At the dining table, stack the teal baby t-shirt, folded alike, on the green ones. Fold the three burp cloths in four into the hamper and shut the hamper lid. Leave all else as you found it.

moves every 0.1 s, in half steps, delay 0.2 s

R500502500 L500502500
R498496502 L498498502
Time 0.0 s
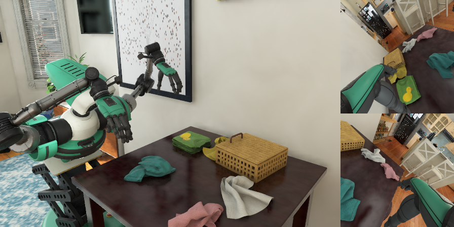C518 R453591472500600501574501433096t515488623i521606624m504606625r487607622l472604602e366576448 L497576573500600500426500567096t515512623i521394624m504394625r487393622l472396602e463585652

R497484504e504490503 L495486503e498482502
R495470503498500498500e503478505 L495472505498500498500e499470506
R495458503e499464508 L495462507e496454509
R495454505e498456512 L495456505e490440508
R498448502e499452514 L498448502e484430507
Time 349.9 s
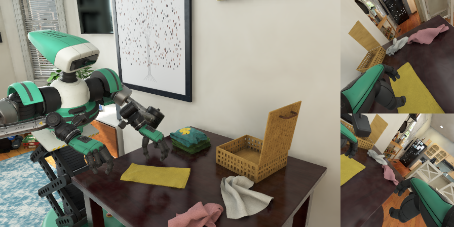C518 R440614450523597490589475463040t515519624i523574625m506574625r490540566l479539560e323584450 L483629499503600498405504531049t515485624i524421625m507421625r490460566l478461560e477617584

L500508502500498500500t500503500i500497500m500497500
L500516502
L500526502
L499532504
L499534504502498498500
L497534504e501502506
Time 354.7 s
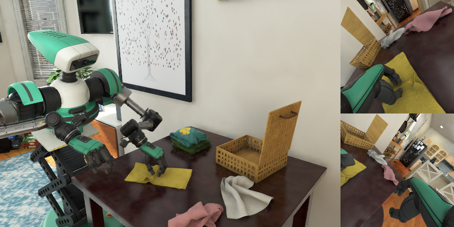C518 R440614450523597490589475463040t515519624i523574625m506574625r490540566l479539560e323584450 L483649501504600499404504529012t516465623i523437625m506437624r490458559l478460553e474623590

L498510502t500505502i500498501m500499501r500501506l500501505
Lt500499500i500502499m500502499r500501504l500500503
Lt501494499i499505499m500505499r500500499l501500500
Lt501491497i499506498m500506498l501499497
Lt501490497i499506498m500505498r500500497
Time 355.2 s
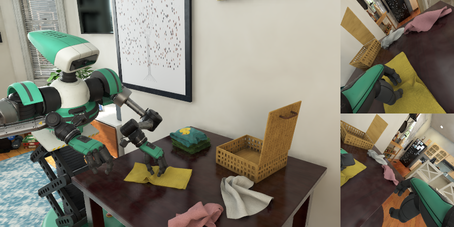C518 R440614450523597490589475463040t515519624i523574625m506574625r490540566l479539560e323584450 L482649501504600499404504529015t515466623i523436625m506436625r490460565l478461559e474623590

Lt501491497i499506498m500504498r500500497l501500498
Lm500503499l500500498
L498510502i500503500r500500497l500500498
Lt500496499i500504500m500503500l500500498
Lt501495499r500499497l500499498
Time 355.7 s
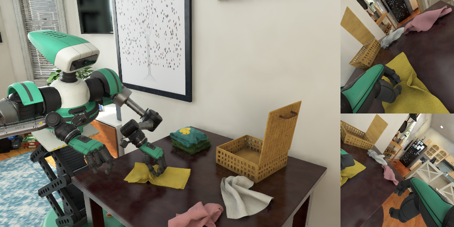C518 R440614450523597490589475463040t515519624i523574625m506574625r490540566l479539560e323584450 L482649501504600499404504529000t516457620i522442623m506442622r490460561l479460555e474623590

Lt501494498i500505499m500504499l500499498
Lt500493498m500504499
Li499505499r499499499l500499499
Lm500504499r499499499l500499499
Lt500492497i499506498
Lm499505498r500499499
hold
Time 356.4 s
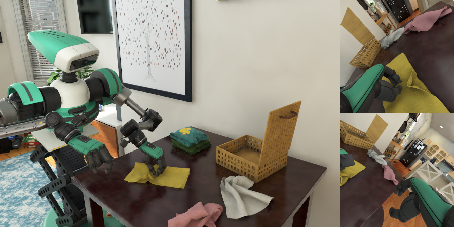C518 R440614450523597490589475463040t515519624i523574625m506574625r490540566l479539560e323584450 L482649501504600499404505529000t516457622i523443624m506444624r490458557l478458551e474623590

hold
Lm500504498
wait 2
L500504500
L498504502
L498500502
L500492502
L500486500i499506498
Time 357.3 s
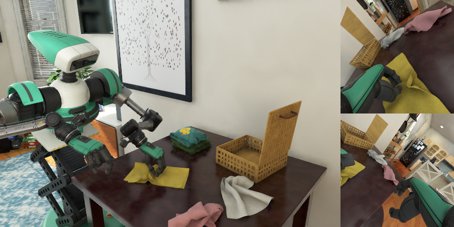C518 R440614450523597490589475463040t515519624i523574625m506574625r490540566l479539560e323584450 L482649501504600499404504529000t516457622i523443624m506445623r490457556l478458551e474623590

L500484500
L500486500
L500486500
L500486500
L500486500
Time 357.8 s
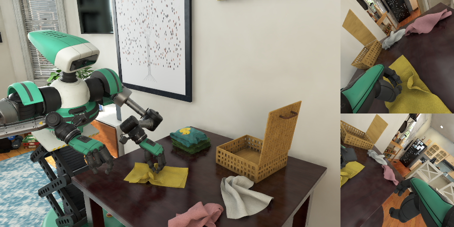C518 R440614450523597490589475463040t515519624i523574625m506574625r490540566l479539560e323584450 L482645501504600499404504529000t516457622i523443624m506445623r490457556l478458551e475622589

L498490500
L498494500
L500498500
hold
hold
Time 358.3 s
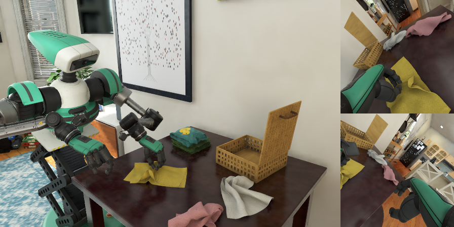C518 R440614450523597490589475463040t515519624i523574625m506574625r490540566l479539560e323584450 L482641501504600499404504529000t516457622i523443624m506445623r490457556l478458551e475621588

R513506504502498500500 L500502500498498502500
R527510507504496501500 L500502502493500503500
R539514509506496501500 L502502502491500503500
R549516513506496501500 L502502502489500502500
R554518516508494501500 L501500504487500504500
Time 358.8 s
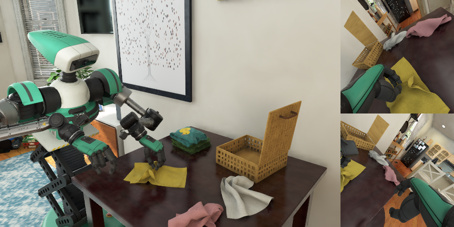C518 R444615451523597492590476464040t515519624i523574625m506574625r490540566l479539560e326585449 L482641501503600496404503528000t516457622i523443624m506445623r490457556l478458551e475622589

R554520518508492501500 L501500504485500505500
R553522522508492501500 L501500504485500505500
R550524525508492501500 L501500504485500503500
R546524529508492501500 L501500504485502503500
R541526530508494501500e546504502 L501500506487502504500i499506498
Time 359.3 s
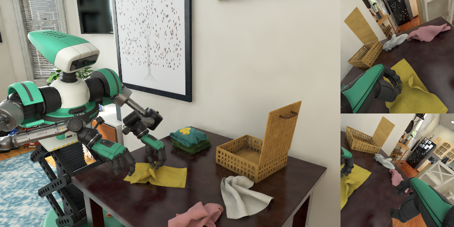C518 R457620455522598500592480468040t515519624i523574625m506574625r490540566l479539560e340589448 L482641501499599485404503528000t516457622i523443624m506445623r490457556l478458551e475623595

R539526529508494501500 L501498506485500505500
R539524531508492501500 L501498506485500505500e503498527
R537526533508492503500 L501498504485500505500
R534528535508494503500 L501500504485500505500
R530528538506494503500 L501498506481500505500
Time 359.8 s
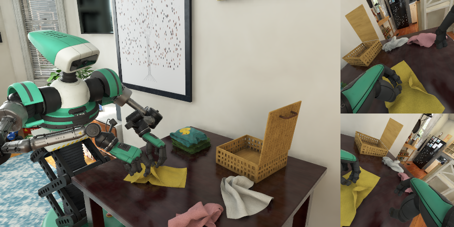C518 R470627465519598510595485474040t515519624i523574625m506574625r490540566l479539560e353592449 L483640502495595470404503528000t516457622i523444624m506446623r490457556l478458551e474624603

R525530541501494504500 L503496509477500506500
R521530544501494504500 L503496509477502506500
R516532548501496504500 L503498509479502506500
R510530548501496504500 L501498508479500506500
R506526546501496504500 L503498507481500507500
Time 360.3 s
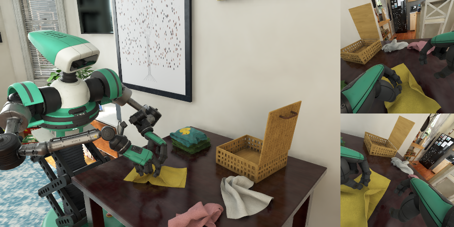C518 R477635476514598515597490479040t515519624i523574625m506574625r490540566l479539560e363596452 L483638503489587453404504529000t516457622i523444624m506446623r490457556l478458551e472625613

R503522537500496502500e515500507 L501498506485500505500t501491497
R501518527500498502500 L501500504489500504500
R499510514 L500500502494500501500
Li499507498
R500502500
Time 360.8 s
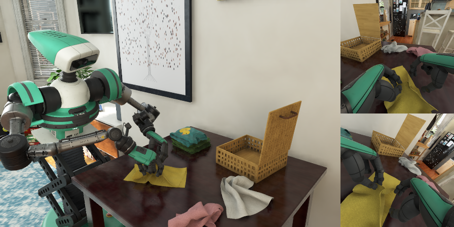C518 R478640486510598516598493482040t515519624i523574625m506574625r490540566l479539560e368598454 L483637504485579441404503528000t516457622i523443625m506445623r490457556l478458551e470625622

hold
Lm500505498
hold
Lt500490496
hold
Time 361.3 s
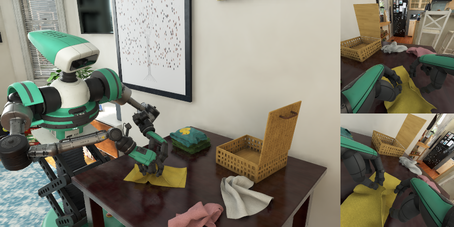C518 R478640486510598516598493482040t515519624i523574625m506574625r490540566l479539560e368598454 L483637504485579440404503528000t516457622i523444625m506446624r490457556l478458551e470625623

R500504500500498500500
R500508500498498502500
R500512500498496502500
R502516502496494501500
R504520503495494503500
R504520503495494503500
R503518505496492501500
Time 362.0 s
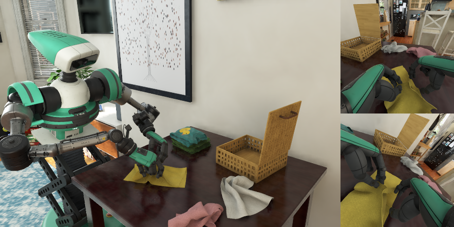C518 R478642486509599514599493485040t515519624i523574625m506574625r490540566l479539560e369599455 L483637504485579440404503528000t516457622i523444625m506446624r490457556l478458551e470625622

R503518507496494501500
R501516506496496501500
R501512504
R502508502
R500504502
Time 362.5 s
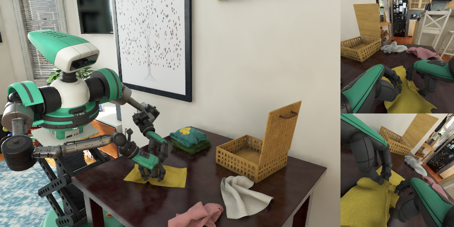C518 R479647488506599511599495491040t515519624i523574625m506574625r490540566l479539560e371600456 L483637504485579440404503528000t516457622i523444625m506446624r490457556l478458551e470625622

hold
hold
hold
R500504500
R500506500
R500508502
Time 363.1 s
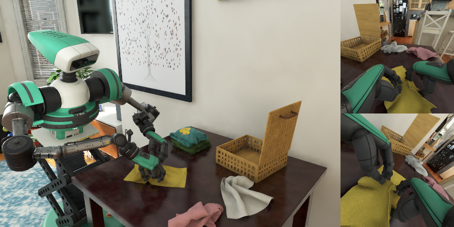C518 R479648488506599510599495491040t515519624i523574625m506574625r490540566l479539560e371600456 L483637504485579440404503528000t516457622i523444625m506446624r490457556l478458551e470625622

R500508502
R500508500
R500508500
R500510502
hold
R502510500t500503500i500499500m500498500
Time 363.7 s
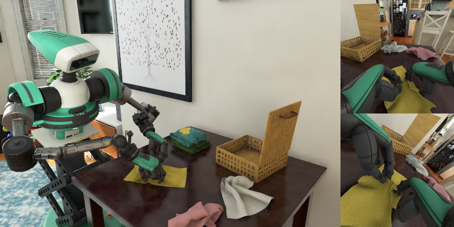C518 R479649488506599510599495491040t515519624i523574625m506574625r490540566l479539560e371601456 L483637504485579440404503528000t516457622i523444625m506446624r490457556l478458551e470625622

Rt501509499i500496499m500495499r500500499l500500498
R504510499t501516497i500492499m500492498r500500497
R504508499t501517497i499492499m500492498l501500497
R504506499t501513497i499493499m500494498r500500497
R504506501t500508498i500494499m500495499r500500497l501501497
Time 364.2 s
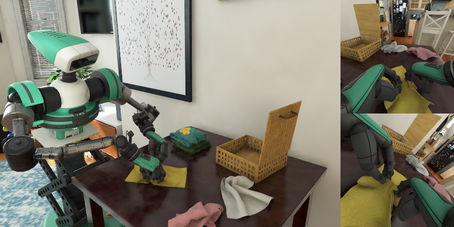C518 R479650488506599510599495491023t516530622i523568625m506568624r490540564l478539558e372601457 L483637504485579440404503528000t516457622i523444625m506446624r490457556l478458551e470625622

R504506501t500506499i500495499m500495499
R504506501i500496500r500500497l500500498
R504506499t500504500i500497500m499496500l500500498
R504508499t500505499i500496499m499496500r500501497l500500498
R506508499t500506499i500496499m500496500l500501498
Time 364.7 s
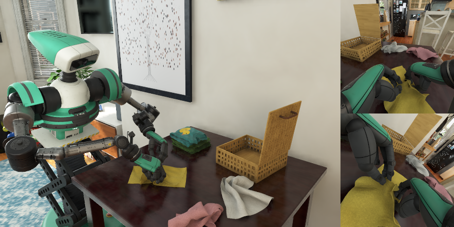C518 R481650488506599510599495491006t516540621i523561624m506561622r491540560l479540555e373601457 L483637504485579440404503528000t516457622i523444625m506446624r490457556l478458551e470625622

Rt500506498i499495499m500496500r499501498l500501498
R504508501t500507498r499501499
R504510501i499495499m500496499l500501499
R504510499i500495499m500496499r500501499
R504508499t499508497r500502499
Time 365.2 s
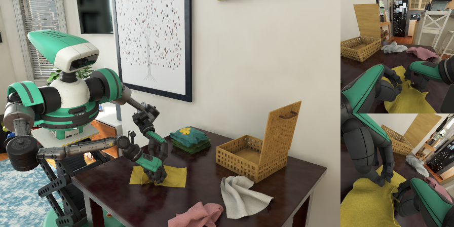C518 R482650488506599510599494491003t517540622i523559624m506558623r490541557l478541552e374601458 L483637504485579440404503528000t516457622i523444625m506446624r490457556l478458551e470625622

R506508499i500494498m500496499
Rt499509497m500496499
R502510498
R502510498t500509497m500496499
hold
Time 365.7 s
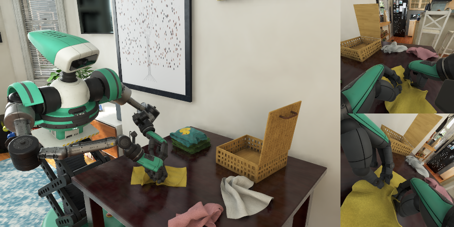C518 R483650488506599510599495491002t517540622i524558624m506557623r490543556l478542551e375601458 L483637504485579440404503528000t516457622i523444625m506446624r490457556l478458551e470625622

R500508498
hold
Ri499495499m499496498
Rt499509497
hold
Rt500509497i499495498m500496499
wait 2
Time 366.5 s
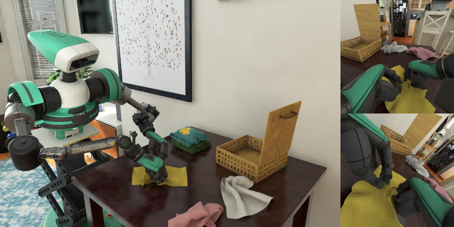C518 R483650488506599510599495491000t517541622i524557624m506555623r490543556l478542551e375601458 L483637504485579440404503528000t516457622i523444625m506446624r490457556l478458551e470625622

R498506498
R497502495504500501500 L502502498502500498500
R495496493508502501500i499494498 L500502498506500499500
R495492493508504501500t500509497m500496498 L500502500508500499500
R495488493510504500500 L498502500509500497500
R495484495510504500500m500495498 L498502500509500497500
R495484495510504500500 L500500498509500497500
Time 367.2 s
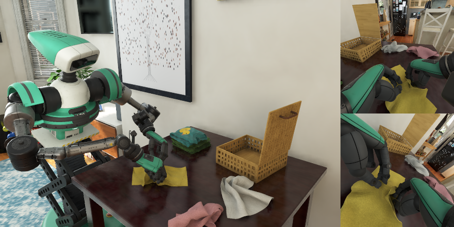C518 R482649487506599515599496489000t517542622i524557624m506556624r490543556l478542551e374601458 L483637504486581443404503528000t516457622i523444625m506446624r490457556l478458551e470625621

R495484495512504500500t500509497 L500502500509500497500
R495484495512506500500 L498502500507498497500
R495484495510506500500 L498502500507498497500
R494484497510506500500t500510497i498493498 L500500498509500497500
R494484497512506500500t500510496 L500500498509500497500
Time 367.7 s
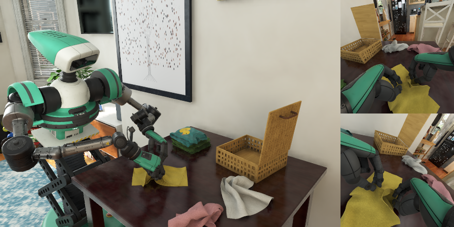C518 R481644486507597524599497485000t517542622i524557624m506555624r490543556l478542551e371600456 L483637504488585449404503528000t516457622i523444625m506446624r490457556l478458551e472625617

R494484499512506500500m500494498 L498500500509500497500
R494484501510506500500i499492498 L498500500507500497500
R494484501510506500500i499492497 L500502500506500499500
R496488501508504499500t500511496i499492497 L500502500506500499500
R496492499506504501500i499492497 L500500498504500499500
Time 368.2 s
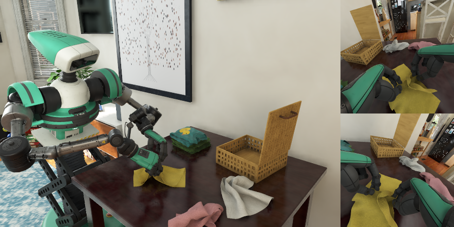C518 R480639486509594534598499479000t517542622i523557625m506555624r490543556l478542551e369600455 L483637504491589456404504528000t516457622i523444625m506446624r490457556l478458551e473624613

R498492500506502501500 L500500498504500499500
Rm499494497
hold
hold
hold
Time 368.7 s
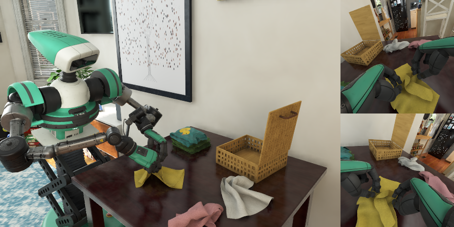C518 R479636486509592539597501476000t517541623i524557625m506555624r490543556l478542551e368600455 L483636504491591460404503528000t516457622i523444625m506446624r490457556l478458551e473624610

R498500500
R498492500498502500500 L500504502
R498482498496500499500 L500504502498502502500
R496472497494498501500
R497464495491500503500 L501504504498502502500e506492511
R497456493489500502500 L501504504495502503500
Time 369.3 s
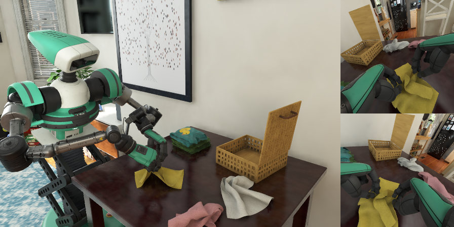C518 R479633485510592538597500476000t517541623i524557625m506555624r490543556l478542551e368599454 L483637504491591459404503529000t516457622i523444625m506446624r490457556l478458551e473624611

R497452495489498502500e509462494 L501504504495504503500
R495452495489498504500 L501506504495504503500
R495452493487498504500 L501504504495504503500
R497450493489498502500 L501504504495504503500
R497450493489498502500 L501504504496502501500
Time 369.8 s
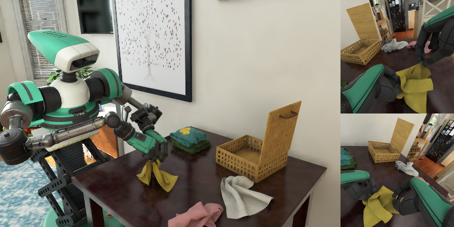C518 R478623484508595530597500477000t517541623i524557625m506554624r490543556l478542551e369591453 L483637505488589457405502531000t516457622i523444625m506446624r490457556l478458551e474623615

R495456493489500502500 L501504504496502501500
R497460495491500503500 L501504504
R499468496494498501500 L501506504498502502500
R498478498494498501500 L500504502498502502500
R498488498 L500504502500502502500
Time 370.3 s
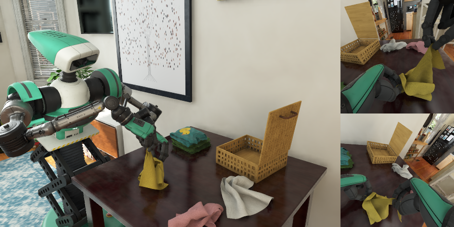C518 R477609481505598519597500478000t517541623i524557625m506554624r490543556l478542551e372584453 L484637506484587454406501534000t516457622i523444625m506446624r490457556l478458551e473622619

Rt500512495 Li499508497
hold
hold
L500502500500500500500
hold
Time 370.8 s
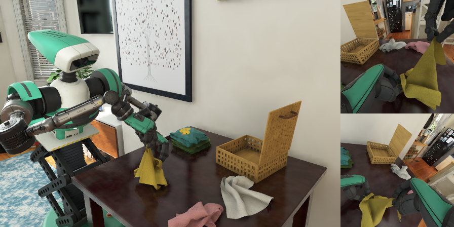C518 R477606481504599517598500479000t517541623i524557625m506554624r490543556l478542551e372583453 L484637506483586453406500535000t517457622i524444625m506445624r490457556l478458551e473622620

hold
hold
hold
Lt499494497i498505498m500503498r500500501l500500501
Lt499506501i499496500m500494500r500501504l501502503
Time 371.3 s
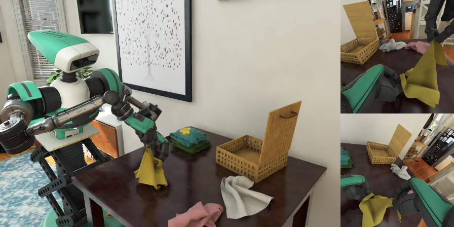C518 R477606481504599517598500478000t517541623i524557625m506554624r490543556l478542551e372583453 L484637506483586452406500535000t517457622i524444625m506445624r490457556l478458551e473622620

Lt498518502i500487500m500485501r500503505l501502507
Lt498521503i500485501m500484502r500501505l500501504
Lm500489501l500501502
R500502502 Lr500500502l500500502
Lr500500502
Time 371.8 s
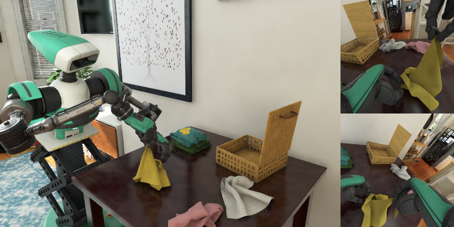C518 R477606480504599517598499478000t517541623i524557625m506554624r490543556l478542551e372583453 L484637506483586453406500535017t516467623i523436625m506435625r490460561l479460556e473622620

Lr500500502
Lr500500502l500500501
Lr500500502
hold
Ll501501501
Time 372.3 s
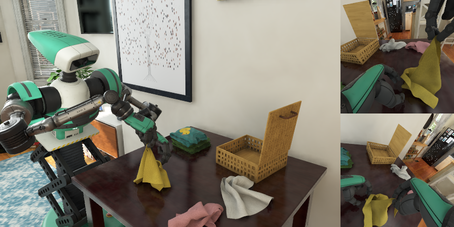C518 R477606481504598517598500478000t517541623i524557625m506554624r490543556l478542551e372583453 L484637506483586453406500535035t515478625i523428626m506428625r490459565l478460559e473622620

hold
hold
hold
R498500500
R496494499496496499500 L497502506t500502500i500498500m500498500
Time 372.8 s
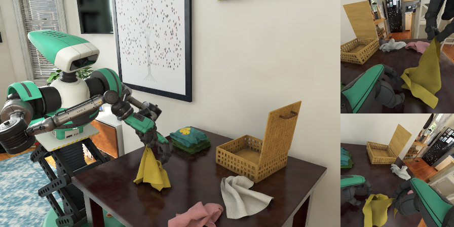C518 R477606481504598517598500478000t517541623i524557625m506554624r490543556l478542551e372583453 L484637506483586453406500535035t515478625i523428626m506428625r490459566l479461560e473622620

R494486499492492501500 L496500509502502498500
R490478498490486500500 L498496514503504496500m500498500
R488472500488484500500 L499492516503504496500
R486468499484480501500 L499492516503506496500
R486466499482478501500 L499490516503506496500
